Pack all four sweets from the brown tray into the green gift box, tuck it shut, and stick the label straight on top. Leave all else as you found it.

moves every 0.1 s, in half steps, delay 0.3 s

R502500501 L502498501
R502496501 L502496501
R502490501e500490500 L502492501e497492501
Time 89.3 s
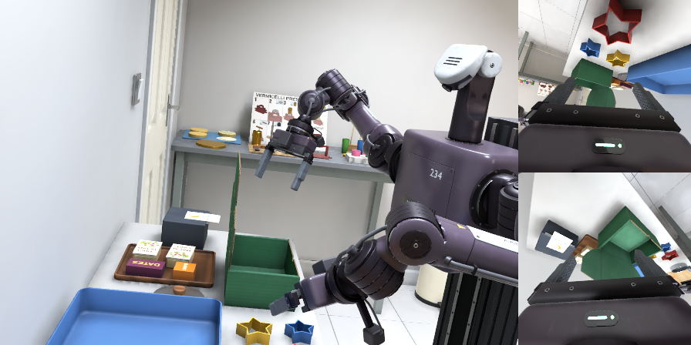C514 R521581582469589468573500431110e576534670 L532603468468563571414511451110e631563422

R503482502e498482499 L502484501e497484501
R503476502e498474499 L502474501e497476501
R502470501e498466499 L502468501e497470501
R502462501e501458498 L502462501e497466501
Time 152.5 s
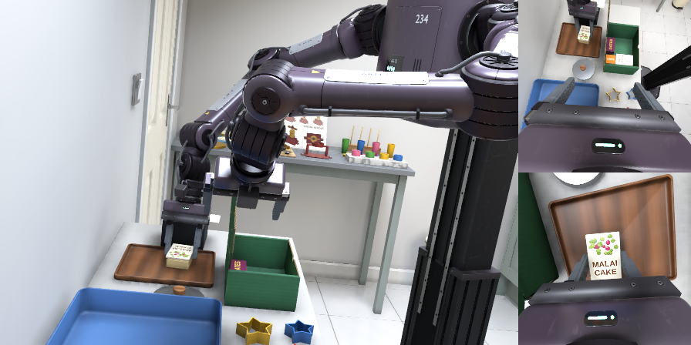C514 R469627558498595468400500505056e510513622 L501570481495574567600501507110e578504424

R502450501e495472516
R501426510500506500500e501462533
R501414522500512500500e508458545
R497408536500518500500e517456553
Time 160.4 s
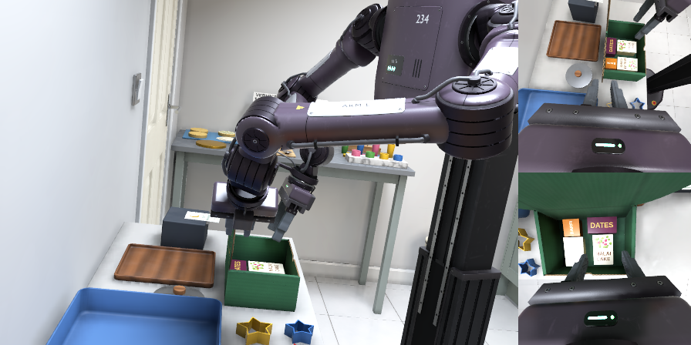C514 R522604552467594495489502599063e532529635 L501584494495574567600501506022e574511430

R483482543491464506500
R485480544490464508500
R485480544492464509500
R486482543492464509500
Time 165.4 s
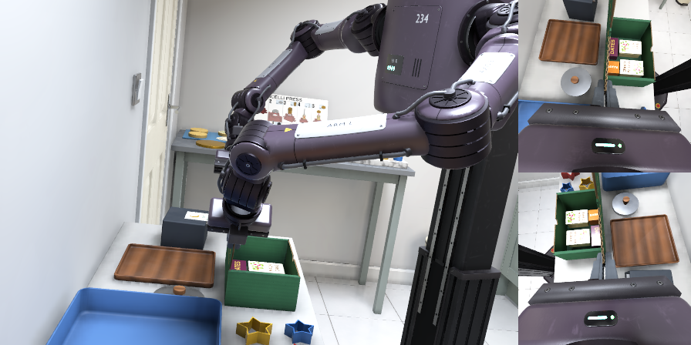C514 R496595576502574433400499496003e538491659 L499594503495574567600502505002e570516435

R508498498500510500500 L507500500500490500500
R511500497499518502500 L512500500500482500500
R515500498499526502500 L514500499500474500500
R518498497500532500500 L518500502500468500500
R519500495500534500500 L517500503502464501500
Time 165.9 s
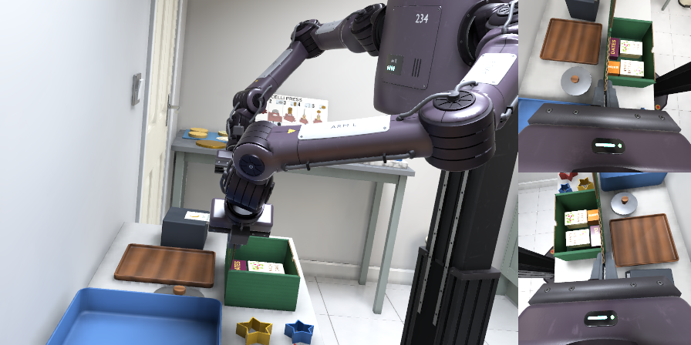C514 R496595576499574433400499500002e539490660 L500594503493574567600502509002e572517434

R518500494499536502500 L518500504502464501500
R519500493499536502500 L517500506502464501500
R517500492500536500500 L516500508502462501500
R518500490500536500500 L516500508502462501500
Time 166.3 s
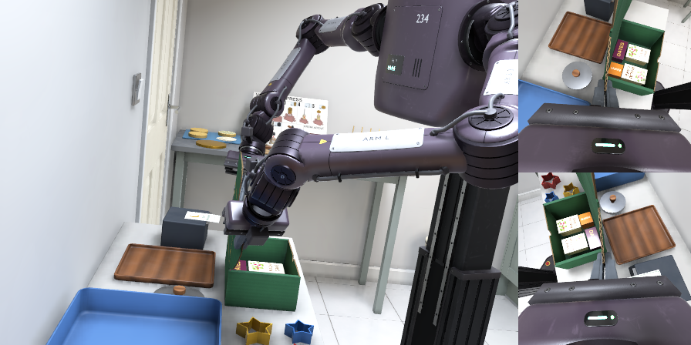C514 R499595576483574435403498523002e542486662 L503594503477574563595502532002e584521429

R518500490499536502500 L515500509502464501500
R516500489499536502500 L515502509502464504500
R516500486498536503500 L516502512502464504500
R517502484498536503500 L516502512503464502500e525514506
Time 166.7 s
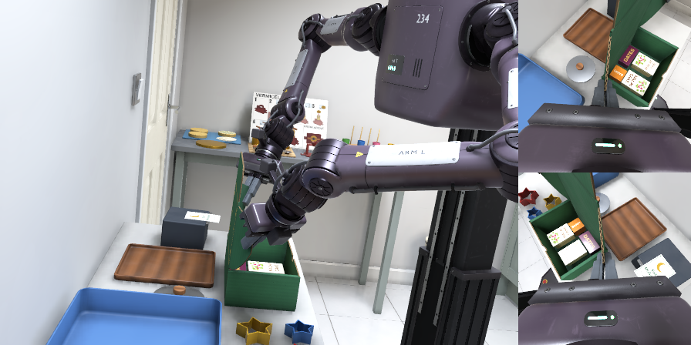C514 R502595575465573442413497549002e543486662 L506594505459574554582503558002e596524427

R516502486496536502500 L513502513503466502500
R514500485496534502500e487558478 L512502514502466504500
R512500484498534503500 L511502516502464504500
R511500481497534505500 L511502516504464505500
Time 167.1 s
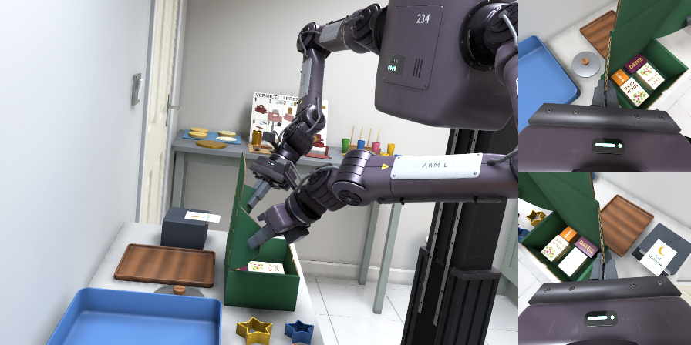C514 R506595572448572454431496572002e542493661 L509594507444572541561503579002e604527428

R513502482495536504500 L508502517504466505500
R511502481495534504500 L508502517504466505500
R508502479494534506500 L507502516503464507500
R508500479494534506500e537596443 L506502518505464508500
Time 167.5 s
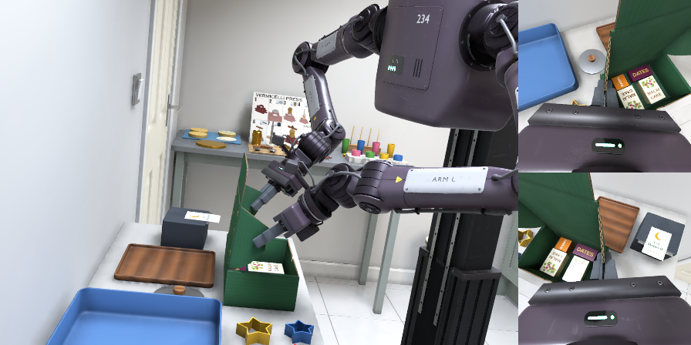C514 R508595570435570469454496589002e540508655 L511595510432570524537503593002e608533433

R508500479494532506500e574590452 L504502516506468506500
R507500481495528504500e611578460 L505502515504472505500
R505500484496524507500e626562462 L505502515503476507500
R509506494495516516500e603538469 L509508512502484515500e487518537
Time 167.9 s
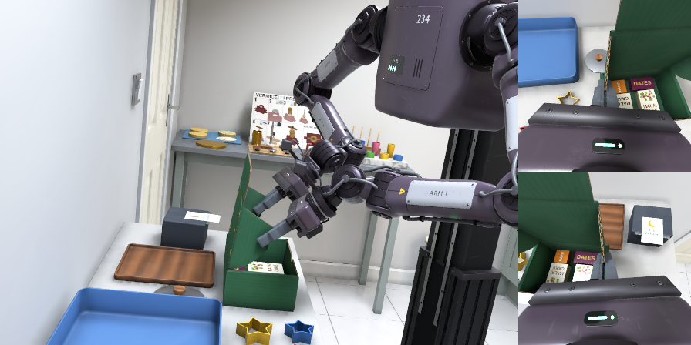C514 R510596566427567487481498598002e545529644 L513595514426567505509502600002e607542443

R514514499497506528500e572518478 L515516507501494529500e503508518
R516518500500500535500e555512479 L518520502500500535500
R516520500499500537500e551514475 L516522500497502536500
R516522500499500537500e549516466 L515522502497500536500
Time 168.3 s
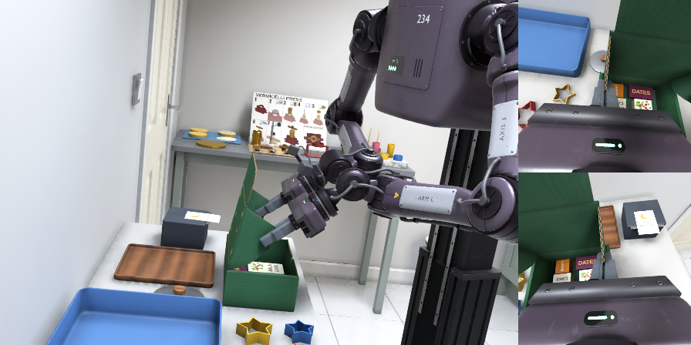C514 R512597564421561499500501600002e569543636 L514597516422562492489499599002e603548454

R516522500500500535500e544516459 L513522501498500534500e518516536
R514520499498500529500e540516457 L513520501499500532500e527516540
R512518500498500527500e536514456 L512518500499500528500e528516543
R509514501497500520500e527510463 L509514501499500521500e522512537
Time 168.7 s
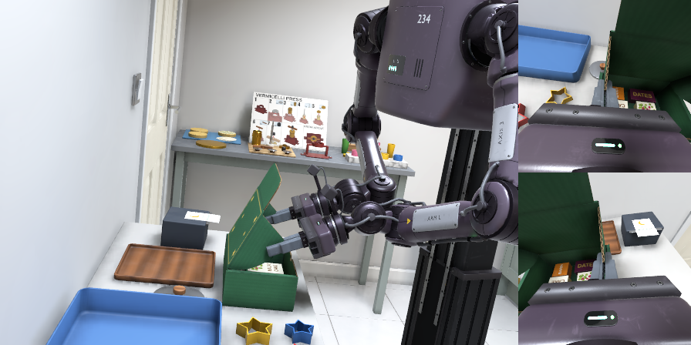C514 R515602564407537499499502600002e581546630 L518601517408537492490498599002e606550458

R505510499500500512500e519506472 L504508500499500513500e514508527
R503506499500500507500 L502504501
L502500501501500503500
hold
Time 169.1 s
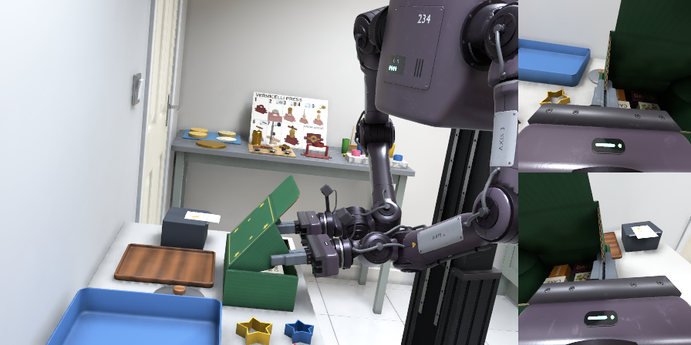C514 R517606564401517498499503600002e589548621 L520606517402517492491497600002e612553467

hold
L502498501500500500540
L502498501500500500540
L502498501500500500540
L502498501500500500540
L502498501500500500540
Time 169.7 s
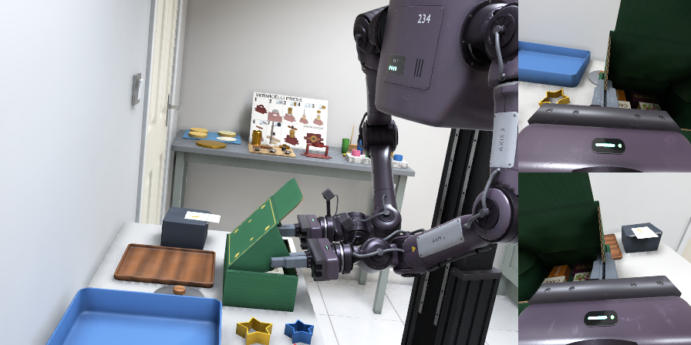C514 R517607564401514498499503600002e590549619 L520606517401514492491497600002e613554469

R503498499 L503500499500500500529
L503500499
hold
hold
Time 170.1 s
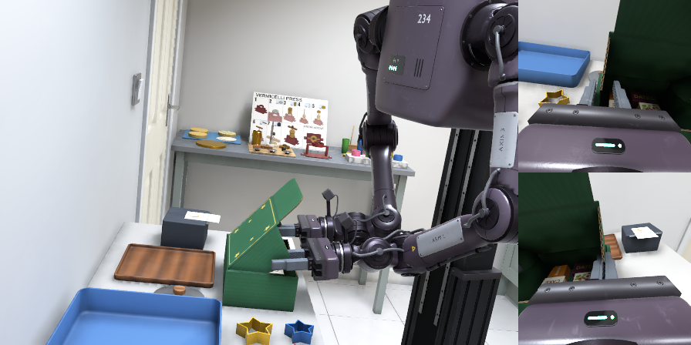C514 R517607564401514498498503600002e590549619 L520606517401514492491497600038e612554469

hold
L512498500
L533494499e530498497
L550490498500502500500e549494492
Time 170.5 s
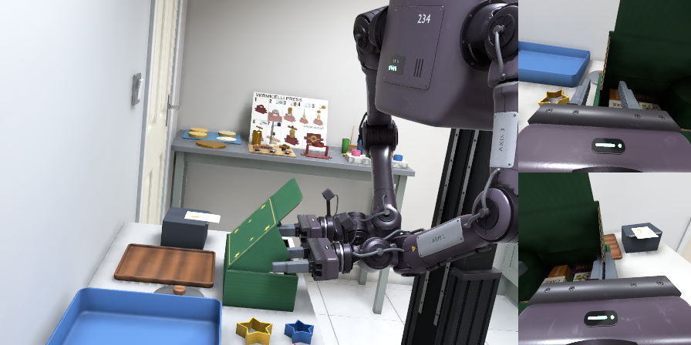C514 R517607564401514498499503600002e590549619 L520606517401514492491497600052e613554468

L556488497496506500500e550488479
L548486494492512498500e538482460
L531486491488522493500e519474434
L514484488485528491500
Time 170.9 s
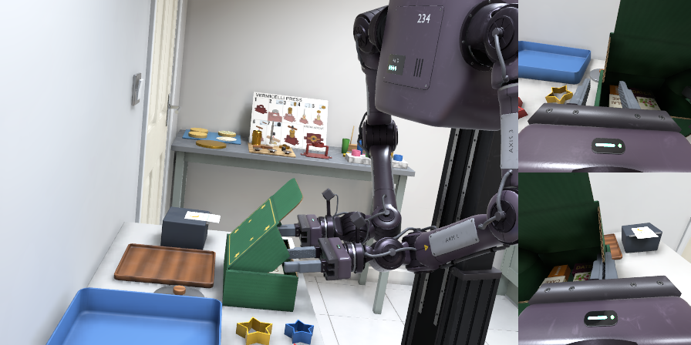C514 R517607564401514498499503600002e590549619 L527605517401515493492497600052e619553467

L508482486485530491500
L503478488485532491500
L494474487483530490500
L486468484483530490500
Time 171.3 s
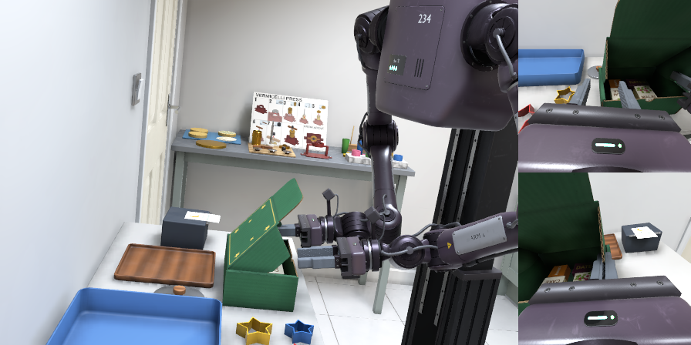C514 R517607564401514498499503600002e590549619 L533602514403521508510507599052e624547454

L475460483483530490500
L465454481483530490500
L458450481486532489500
L455448482486532489500
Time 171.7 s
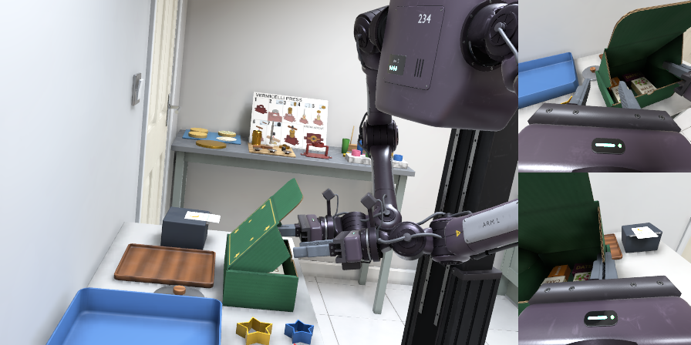C514 R517607564401514498499503600002e590549619 L531595511409531527533518593052e621536437

L456450487483530490500
L463454496483530490500
L471460506484530488500
L476464513484532488500
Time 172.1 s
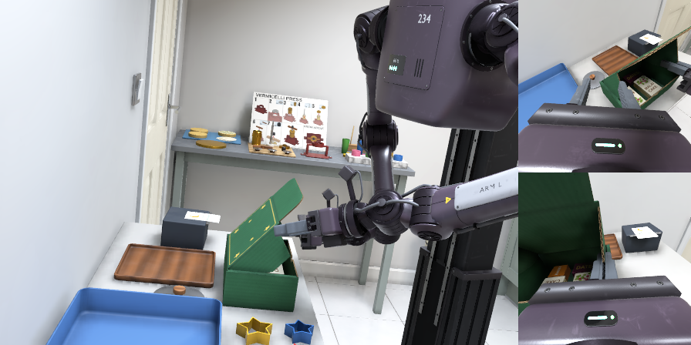C514 R517607564401514498499503600002e590549619 L521584506420543543556525579052e616521424

L481470524483532490500e449476492
L488476535483530490500
L495482544484530488500
L500486549484530488500
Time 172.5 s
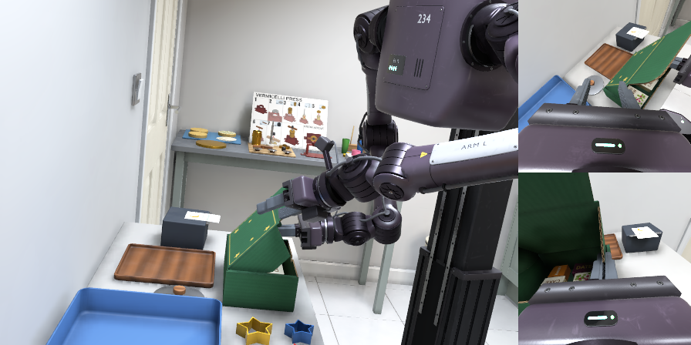C514 R517607564401514498499503600002e590549619 L514576507436555553574528561052e609512419

L505490557483530490500
L507490561483530490500
L506490560483530490500
L507490558483530490500
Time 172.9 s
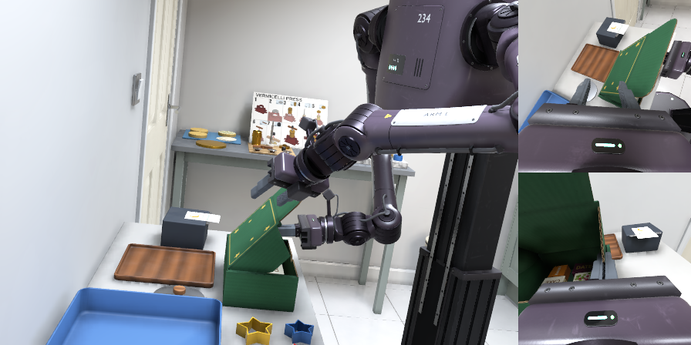C514 R517607564401514498499503600002e590549619 L513572517454567559588527538052e595510420

L509494555485528491500
L514502542488522493500
L528516524493512496500e475500518
L536528510e504508500
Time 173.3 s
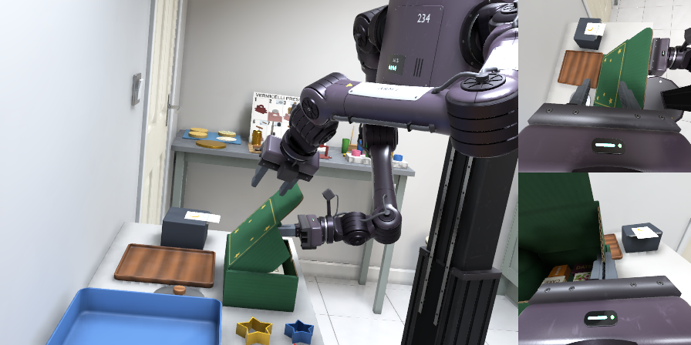C514 R517607564401514498498503600002e590549619 L514570530473577558596524514052e576510427

L537538501499500502500e518516494
L529542499500500504500
R502498501498502499500 L522550499500500504500
L512552500500500504500
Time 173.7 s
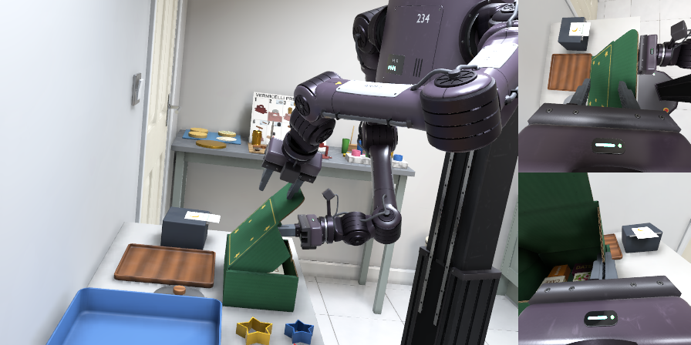C514 R517607564401514498498503600002e590549619 L519574535479580556598522505052e570510432

L503548499
L498542499
L496538500498500496500
L489530498498500492500
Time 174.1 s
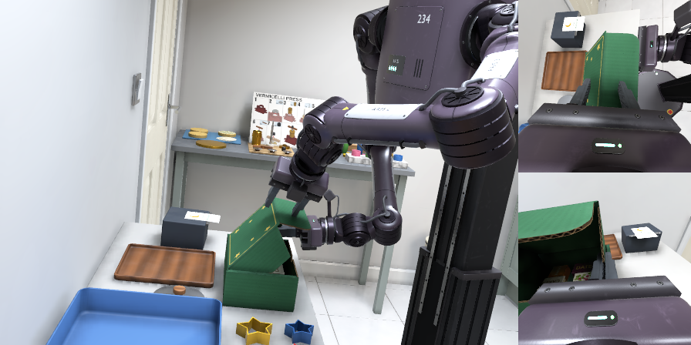C514 R517607564401513498499503600002e590549619 L522584535477579557597525505051e574515431

L485524498500498484500
L480518497501498479500
L485518498501500479500
L489514498499500486500
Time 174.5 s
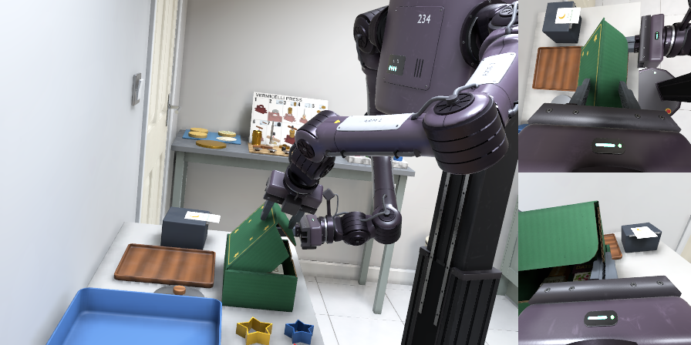C514 R517607564401514499499503600002e590549619 L521591535482580557598519504053e573517433

L494510499498498492500
L498506499499498497497
hold
L501504498499500502496
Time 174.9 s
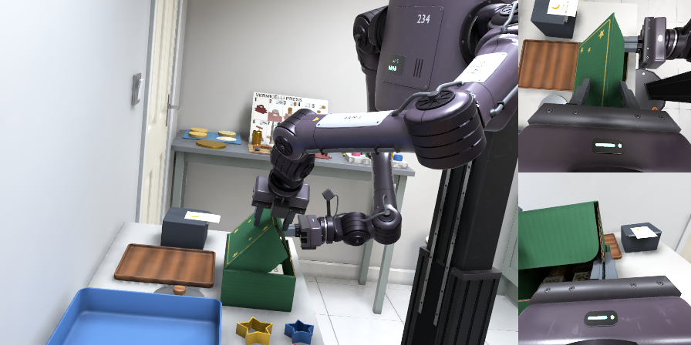C514 R517607564401514499499503600002e590549619 L518593535492582557600506504053e568517438

L501504498497500501509
hold
hold
L503504499
